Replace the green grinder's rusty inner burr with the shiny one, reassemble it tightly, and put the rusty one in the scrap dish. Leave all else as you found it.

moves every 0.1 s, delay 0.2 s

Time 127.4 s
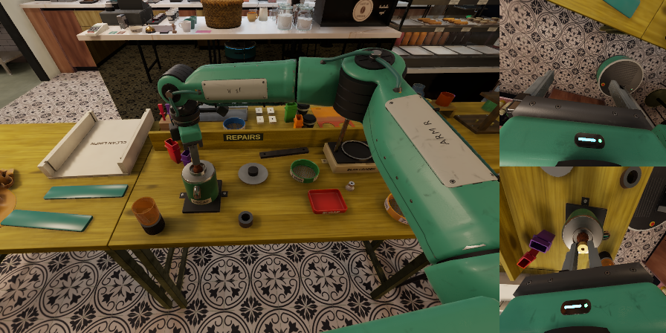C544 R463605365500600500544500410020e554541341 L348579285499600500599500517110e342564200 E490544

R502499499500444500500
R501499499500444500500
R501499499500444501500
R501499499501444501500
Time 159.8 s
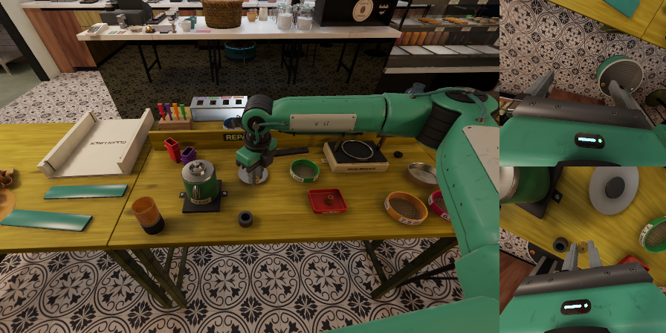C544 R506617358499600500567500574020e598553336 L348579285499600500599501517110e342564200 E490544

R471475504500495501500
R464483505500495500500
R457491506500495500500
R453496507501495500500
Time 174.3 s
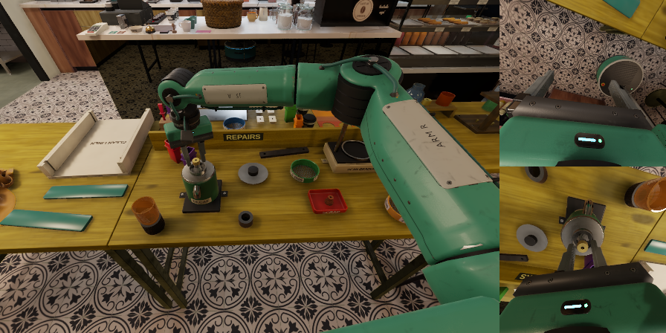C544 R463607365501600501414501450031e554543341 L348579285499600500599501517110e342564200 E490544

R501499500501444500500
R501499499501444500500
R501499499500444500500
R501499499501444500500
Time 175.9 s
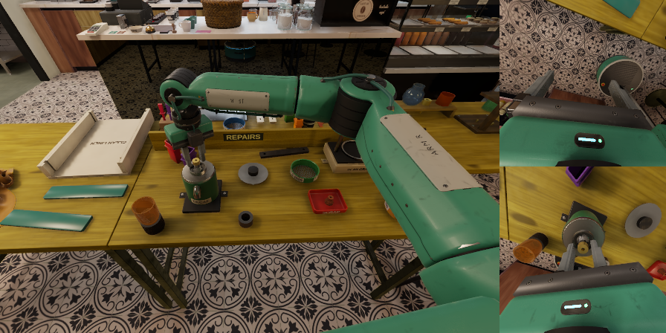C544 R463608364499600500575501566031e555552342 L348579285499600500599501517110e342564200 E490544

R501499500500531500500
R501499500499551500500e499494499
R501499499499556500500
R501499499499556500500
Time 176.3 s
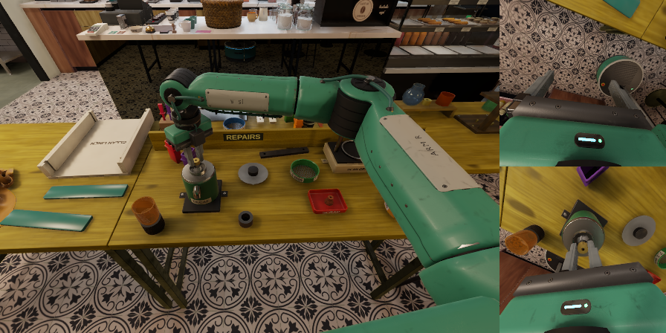C544 R463608365499600500570500571020e555552342 L348579285499600500599501517110e342564200 E490544

R501499499499556500500
R500499499499556500500
R500499499499556501500
R500499499499556501500
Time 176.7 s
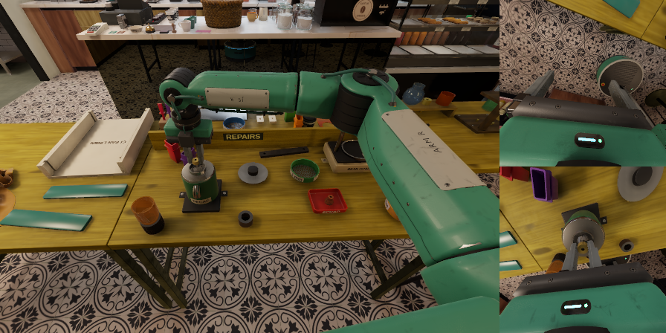C544 R463607365499600502599501486020e555549342 L348578285499600500599501517110e342564200 E490544

R500499499499556501500
R499499499499556501500
R499499499499556501500
R499499500499556501500
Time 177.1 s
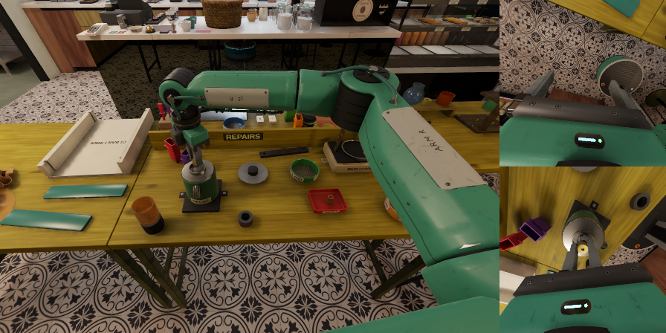C544 R463607365500600502557502418020e555548342 L348578285499600500599501517110e342564200 E490544

R499499500499556501500
R499499500499557501500e497494499
R499499500499557501500
R499499501499556501500
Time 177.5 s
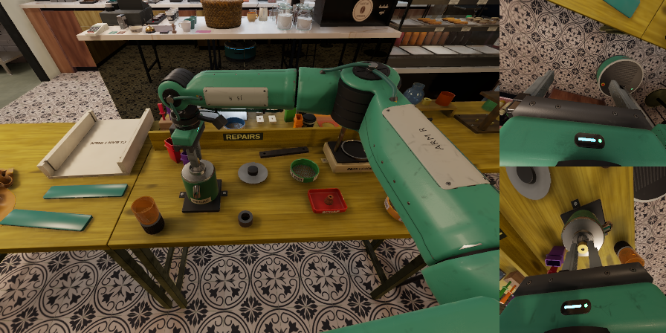C544 R463607365501600502488502401020e554546342 L348578285499600500599501517110e342564201 E490544

R499499501499556501500
R499500501499556501500
R499500501500556501500
R499500501500556501500
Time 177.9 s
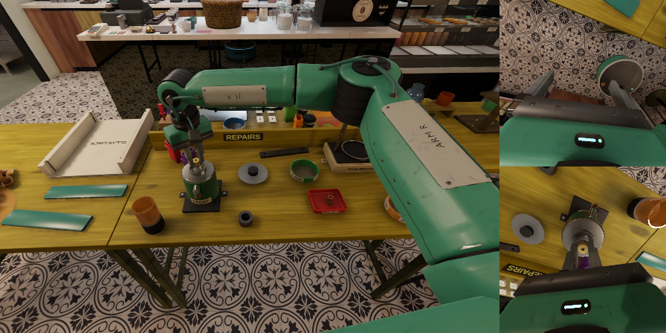C544 R463608364501600501413502451020e554544341 L348579285499600500599501517110e342564201 E490544

R500500501500556501500
R500500501500556501500e497491498
R500500501500556501500
R500500501499557501500
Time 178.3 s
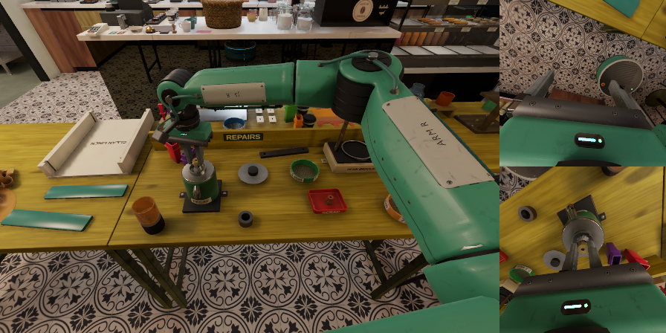C544 R463608364501600501405501531020e553541341 L348579285499600500599501517110e342564201 E490544

R501500500499557501500
R501500500500556500500
R501500500499552500500
R501500500499533500500
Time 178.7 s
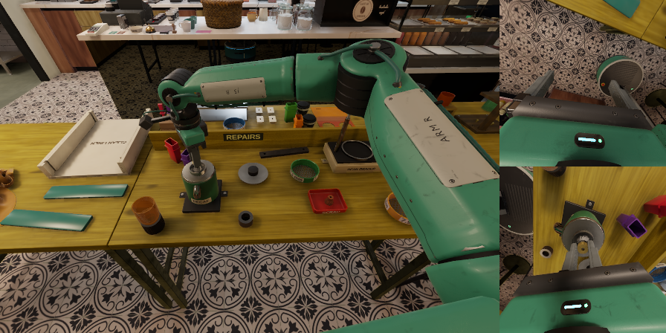C544 R463607365500600500450500587020e553537340 L348579285499600500599501517110e342564200 E490544

hold
R501500499499502500500
hold
hold
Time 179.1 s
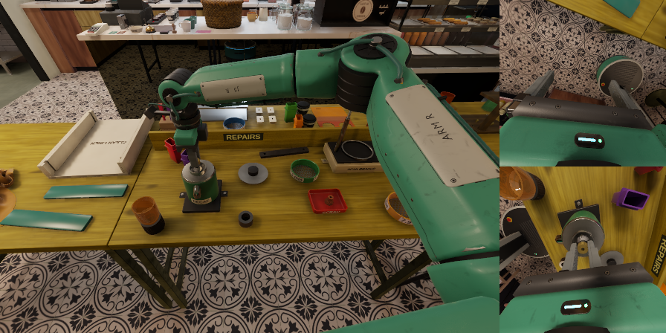C544 R463607365499600500498500600020e552535339 L348579285499600500599501517110e342564200 E490544

R502500499500477500511
R502500499500454500500
R501500499500444500500
R501498500501444500500
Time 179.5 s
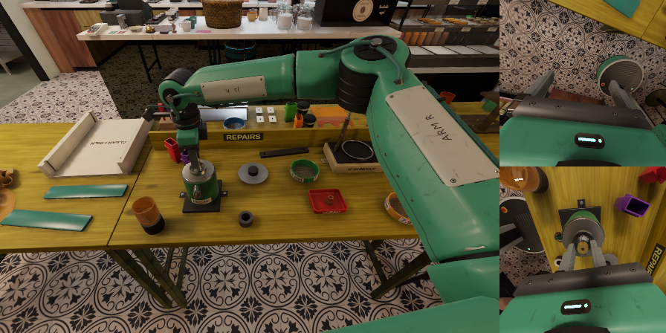C544 R463607365500600500486500599030e553536339 L348579285499600500599501517110e342564200 E490544

R501498499501444501500
R502499499501444501500
R502499499501444500500
R501499500501444500500
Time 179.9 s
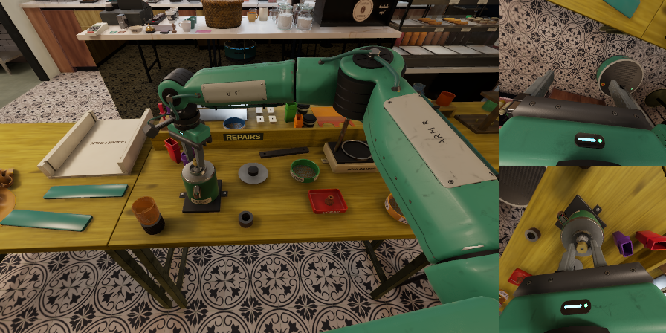C544 R463608365500600500412500548031e553540340 L348579285499600500599501517110e342564200 E490544

R500499499501444500500
R501499499501444501500
R501499499501444501500e499504501
R502499500501444500500
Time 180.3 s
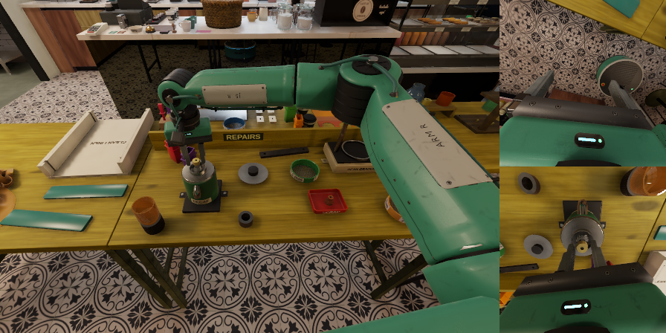C544 R463608365501600501403501478031e554543341 L348579285499600500599501517110e342564200 E490544

R501499500501444500500
R501499499501444500500
R501499499501444500500
R501499499500444500500
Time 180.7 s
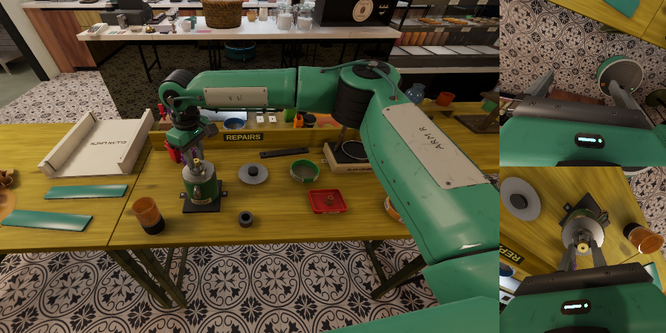C544 R463608365500600502460501408031e554545341 L348579285499600500599501517110e342564200 E490544

R501499499500444500500
R501499499501444501500
R501499499501444501500
R501499500501444500500
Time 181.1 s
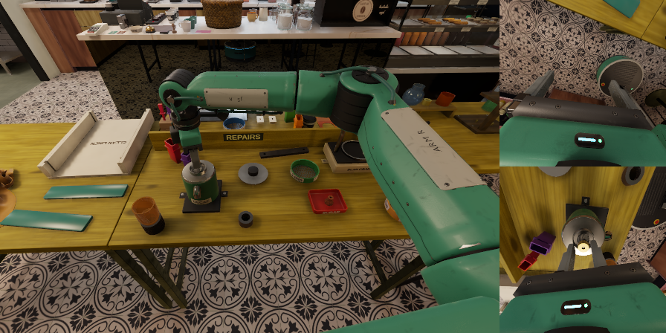C544 R463608365499600501541501409031e555548342 L348579285499600500599501517110e342564200 E490544

R502499500501444500500
R501499499501444500500
R501499499501444500500
R501499499501444500500e496501500
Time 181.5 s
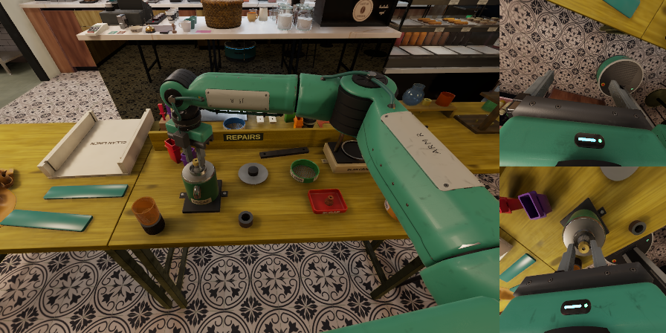C544 R463608365499600501595502469031e555550342 L348579285499600500599501517110e342564200 E490544

R502499499501444500500
R501499499501444500500
R501499499500444500500
R501499499500452500469
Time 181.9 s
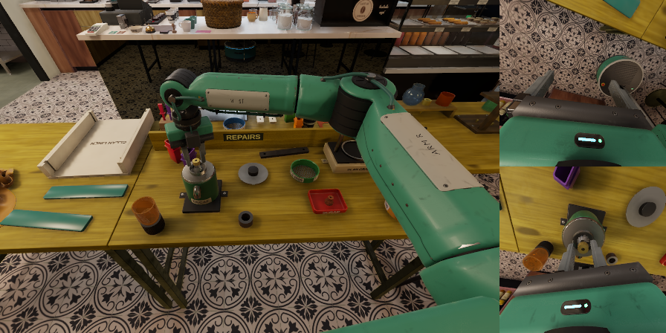C544 R463608365499600501587501549031e555551342 L348579285499600500599501517110e342564200 E490544

R501499499500490500500
R501499499500531500500
R502499500500552500500
R501499499500556500500
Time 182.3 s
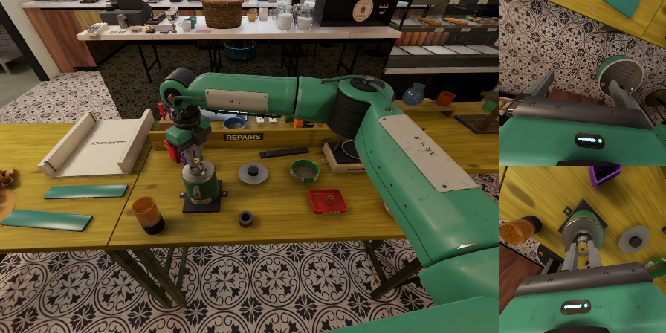C544 R463608364499600500563501578020e555552342 L348579285499600500599501517110e342564200 E490544

R501499499499556500500
R501499499499556500500e498493499
R500499499499556500500
R500499499499556500500
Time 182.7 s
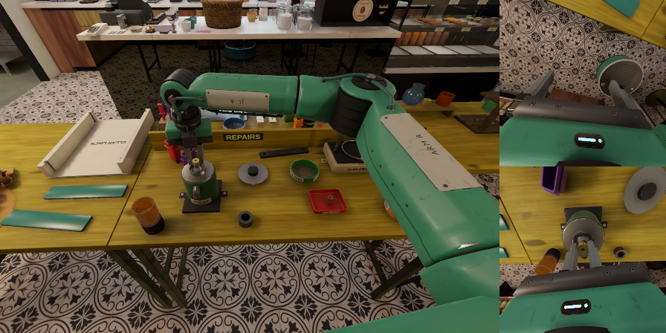C544 R463608365499600501599501517020e555551342 L348579285499600500599501517110e342564200 E490544

R500499499499556500500
R499499499499556501500
R499499499499556501500
R499499499498556501500
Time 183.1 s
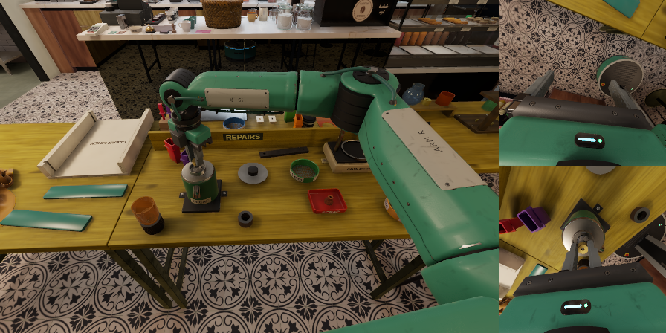C544 R463608365499600502572502431020e555548342 L348579285499600500599501517110e342564200 E490544

R499499499498556501500
R499499500499556501500
R498499500499557501500
R498499500499557501500
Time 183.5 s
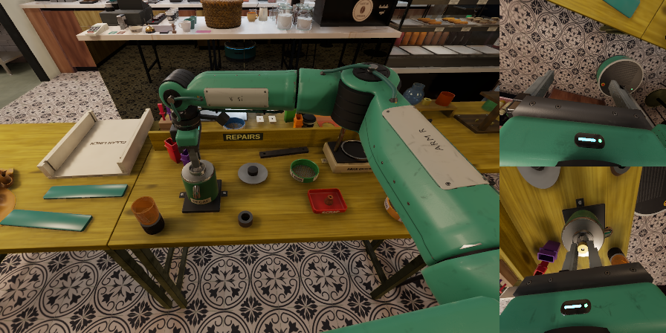C544 R463608365500600502508502400020e555547342 L348579285499600500599501517110e342564200 E490544

R498499501499556501500
R499499501499556501500e496494499
R499499501499556501500
R499500501500556501500
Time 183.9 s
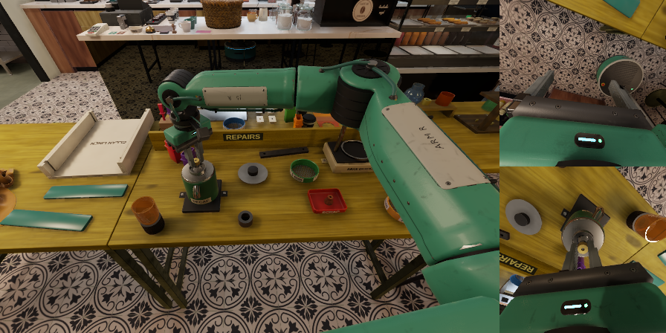C544 R463608364501600501425502434020e554545342 L348579285499600500599501517110e342564201 E490544

R499500501500556501500
R500500501499556501500
R500500501499556501500
R500500501500557501500
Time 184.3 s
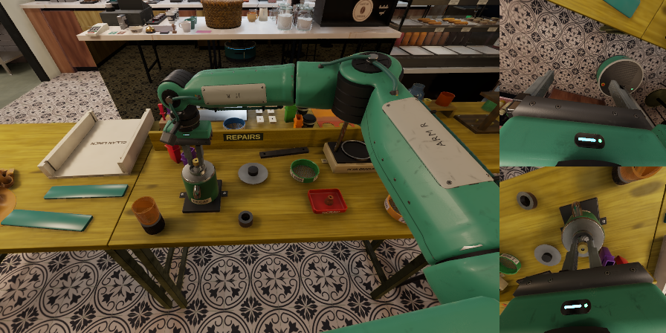C544 R463608364501600501401501511020e553542341 L348579285499600500599501517110e342564201 E490544

R501500501500557500500e496492498
R501500501499556500500
R501500500499556500500
R501500500499552500500
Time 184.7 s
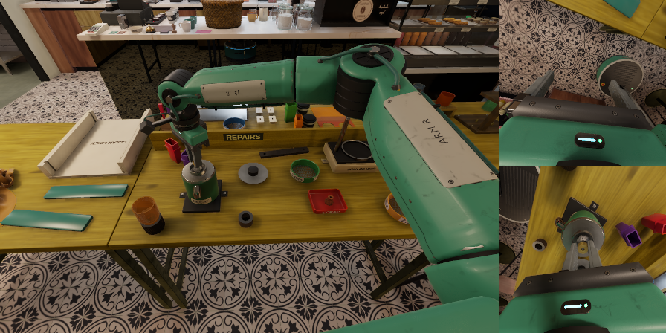C544 R463608364500600501442500581020e553539340 L348579285499600500599501517110e342564200 E490544

R501500500499533500500
R501499499500494500500
hold
hold
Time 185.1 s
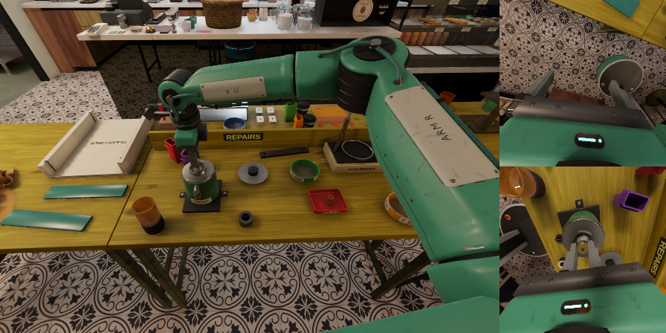C544 R463608365500600501494499600020e552536340 L348579285499600500599501517110e342564200 E490544

hold
hold
R501499499500508500500
R501499499500516500500
R501499499500514500500
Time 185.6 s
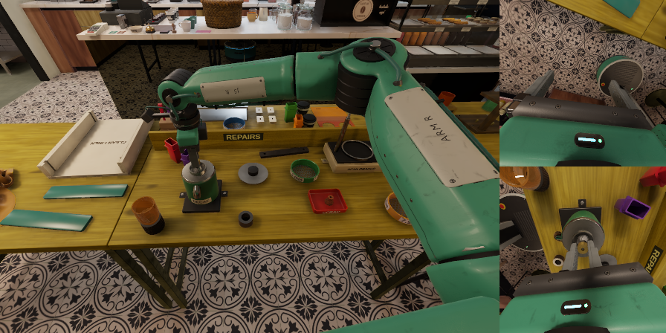C544 R463608364500600501482499598020e553537340 L348579285499600500599501517110e342564200 E490544

hold
hold
R501499499500502500514
hold
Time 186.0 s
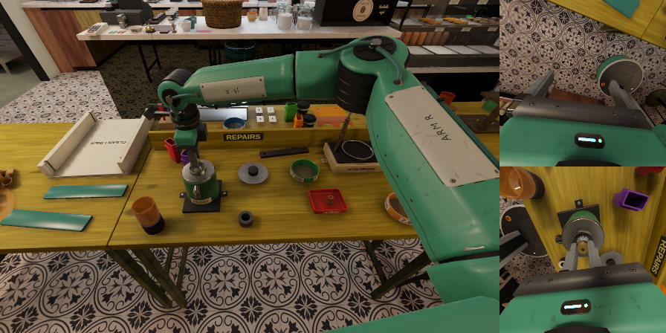C544 R463608364500600501497499600020e552536339 L348579285499600500599501517110e342564200 E490544

hold
hold
R502498499
R502492499
R503486498500499500500
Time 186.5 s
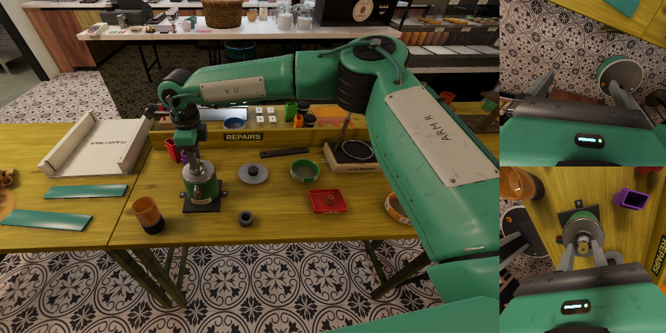C544 R463608364500600501498499600034e552536339 L348579285499600500599501517110e342564200 E490544

R508484495500495500500
R515486489500490500525
R528489481500482500500
R539493474500474501500
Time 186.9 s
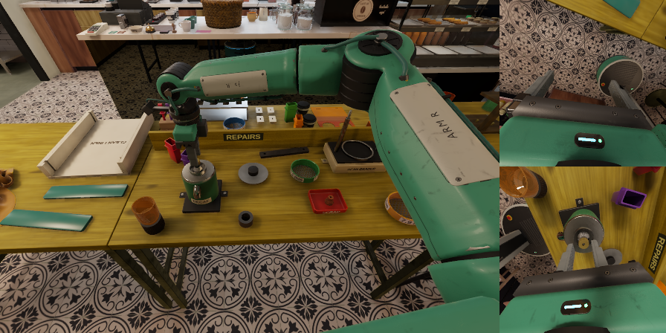C544 R464603364500600501495499600034e554534339 L348579285499600500599500517110e342564200 E490544

R545496470500469501500
R546499468500467500500
R543505469500467500500
R539512472500468500500
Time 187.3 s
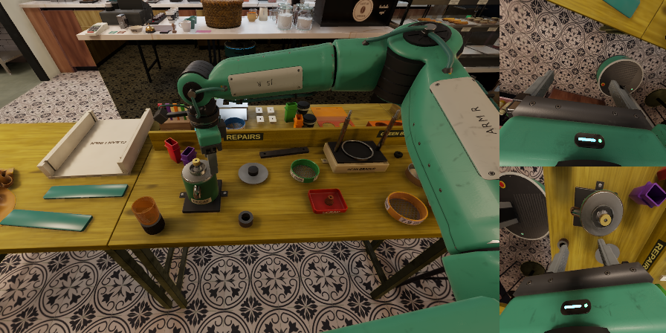C544 R478600354499600501461499592059e571531338 L348579285499600500599500517110e342564200 E490544

R532522477500469500500
R525532483500470500500e518518500
R517542489500470500500e509521502
R509547493500470500500
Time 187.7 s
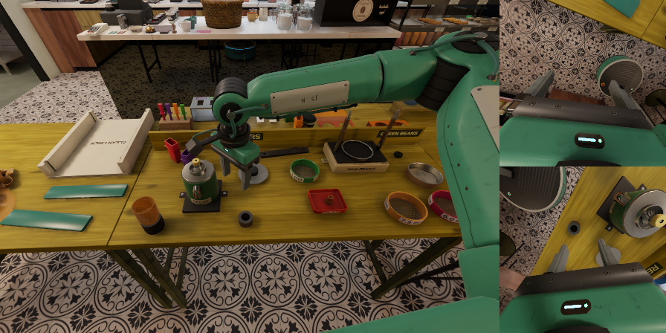C544 R493604343499600501427499568059e587535337 L348579285499600500599500517110e342564200 E490544

R504546496500473500500
R502540498500478500500
R501529499500485500500
R501520499500492500500
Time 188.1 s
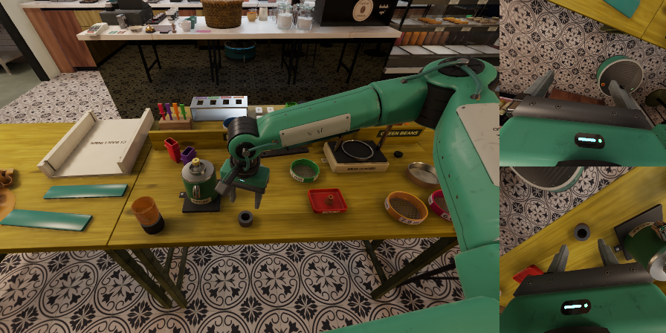C544 R499625339500600500403500526059e589545338 L348578285499600500599500517110e342564200 E490544

R501510499500496501500
R501504499
hold
hold
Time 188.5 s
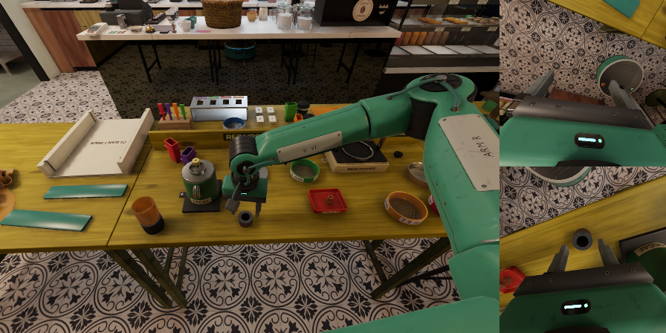C544 R499635339500600499401500510059e588551339 L348578285499600500599501517110e342564200 E490544

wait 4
R500499499
hold
hold
hold
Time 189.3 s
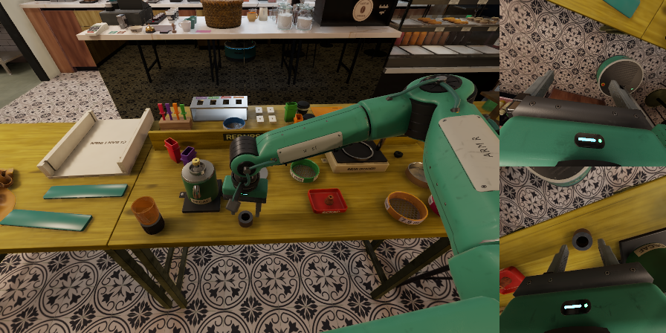C544 R499635339500600500401500510059e588551339 L348578285499600500599501517110e342564200 E490544

R501506499501500500500
R501512499
R501513498
R502510498
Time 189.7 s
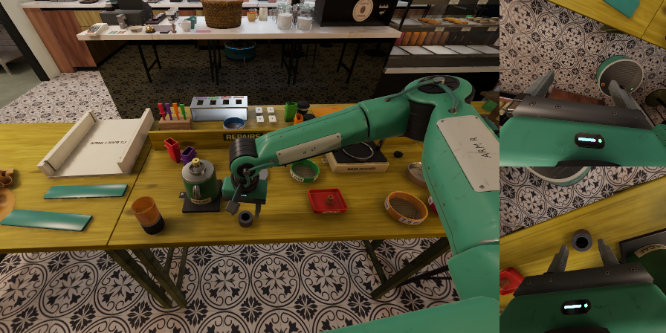C544 R499637339500600500401500510059e588551339 L348578285499600500599501517110e342564200 E490544

R502505499
R501501499
hold
R501499499500500500460
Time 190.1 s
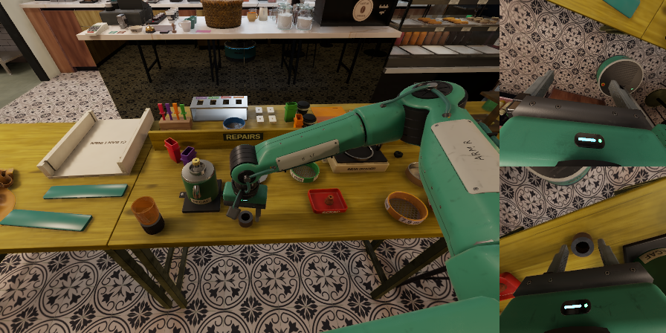C544 R499640339500600500401500510059e588554340 L348578285499600500599501517110e342564200 E490544

R501499499500500500460
R501499500500500500460
R501499500500500500490
R501499499500500500490
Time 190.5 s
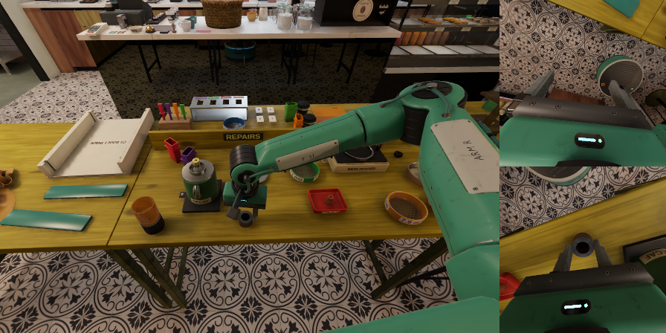C544 R499640339500600500401500510043e587554340 L348578285499600500599501517110e342564200 E490544

R501499499500500500490
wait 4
R501492499
R501483499500499500500
R501470500501492500500e502481498
R501460500501483500500e502477497
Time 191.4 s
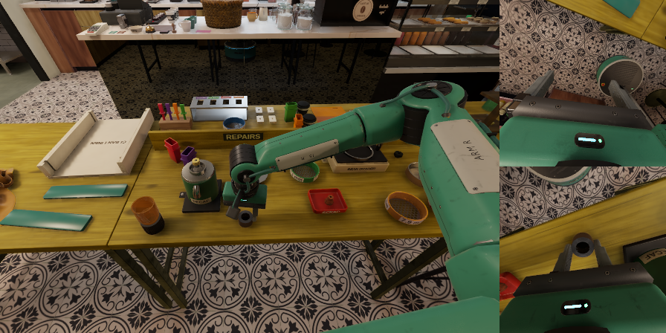C544 R499640339500600500401500510043e588553340 L348578285499600500599501517110e342564200 E490544

R501453500500477500500e505476496
R501450499500474500500e505477495
R499449502500472500500e501477495
R495452504500472500500e498479496
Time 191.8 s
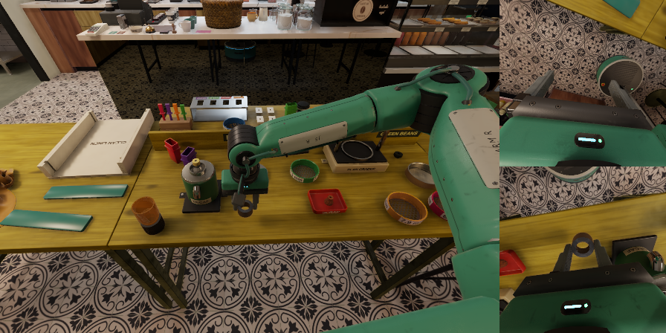C544 R499625339500600500401500489043e589545338 L348579285499600500599501517110e342564200 E490544

R488458508500474500500e491484499
R483466513500475500500e483490502
R476476518500475500500e476496505
R470484522500475501500e469499506
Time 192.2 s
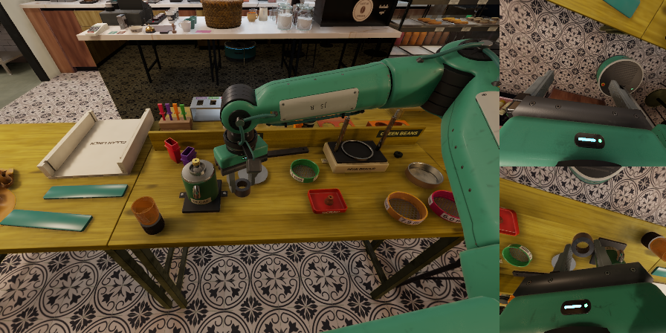C544 R496604341500600500413500451043e589536337 L348579285499600500599501517110e342564200 E490544

R465491525501473501500
R462496528501472501500
R461499527501473501500
R464501526500476501500
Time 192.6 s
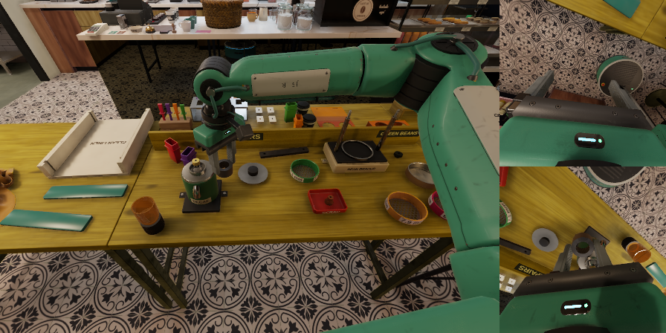C544 R483596350500600500438500422043e576535339 L348579285499600500599501517110e342564200 E490544

R470502522501481501500
R477504517501485501500
R486506510501490500500
R493507505500494500500
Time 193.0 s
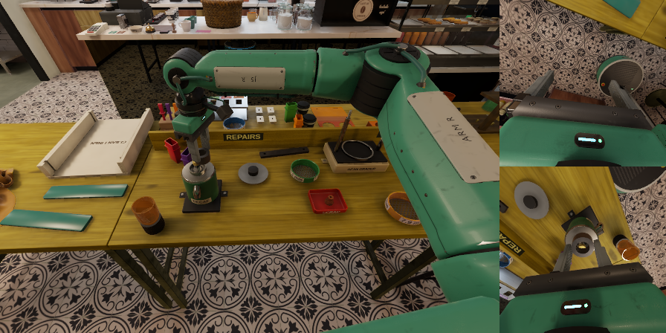C544 R468597361500600499469499405043e560539340 L348579285499600500599501517110e342564200 E490544

R498506502
hold
hold
hold
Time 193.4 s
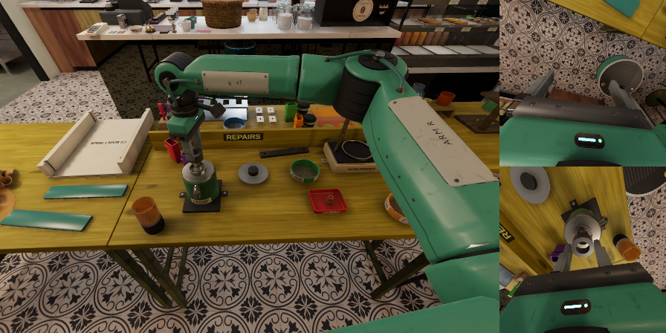C544 R463600365500600499479500402043e555541341 L348579285499600500599501517110e342564200 E490544

R501499499
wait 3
R501499498
R501501498
R501504498501500500500
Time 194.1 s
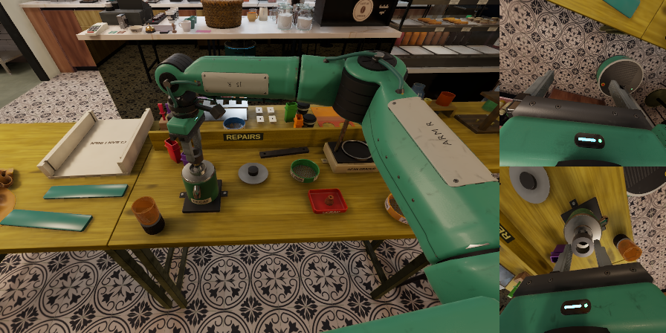C544 R463600365500600500479500402043e555542341 L348579285499600500599501517110e342564200 E490544

R501505498
R501504499
R501503499
R501504499
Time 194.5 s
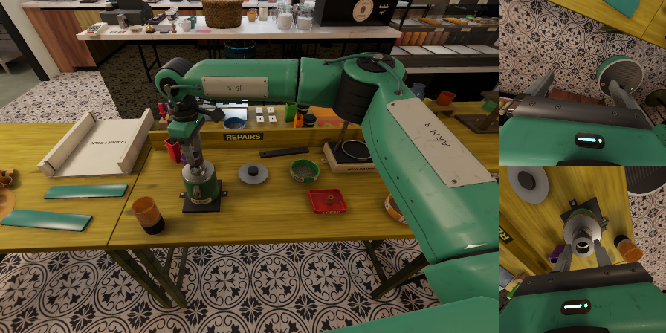C544 R463602364500600501479501402043e555542341 L348579285499600500599501517110e342564200 E490544

R501504499
R502504499
R502504499
R501505499
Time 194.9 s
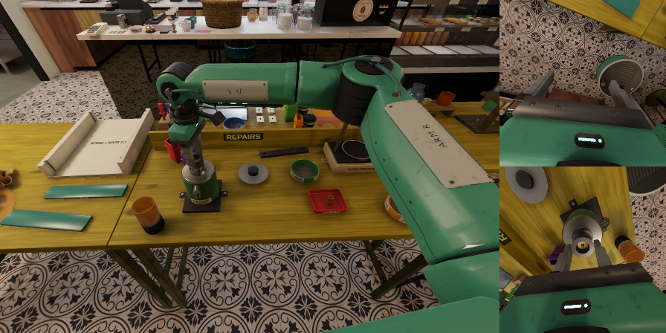C544 R463604364500600500479500402043e554543341 L348579285499600500599501517110e342564200 E490544

R501504499
R501504499
R501504499
R501504499
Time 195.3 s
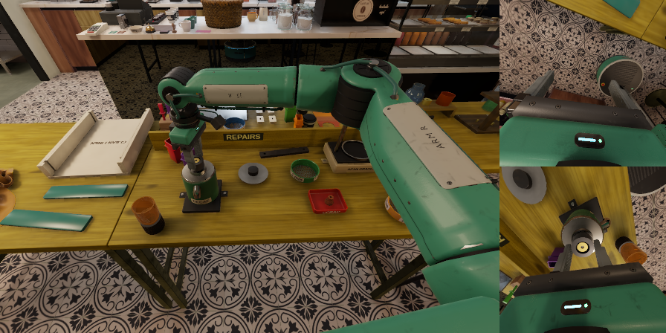C544 R463607364500600500479500402043e554545341 L348579285499600500599501517110e342564200 E490544

R501504499
R501505499
R501498499
hold
